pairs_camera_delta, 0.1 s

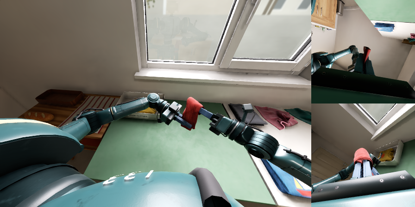R 169 19 422, -67 -49 55, 58 11 80, 4. L 152 94 464, 79 52 -33, 60 -53 60, 5. Base. Head 22 42. Camera 626, 0 -74 -67

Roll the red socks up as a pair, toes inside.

R: position x=+0 y=+2 z=+1 rotation rx=-4.0 ry=-2.8 rz=+3.2 grip=-3 | L: position x=+0 y=+0 z=+0 rotation rx=+0.0 ry=+0.0 rz=+0.1 grip=+2 | base forward=+0 left=+0 turn_left=+0.0 | head pan=-0.1 tilt=+0.0
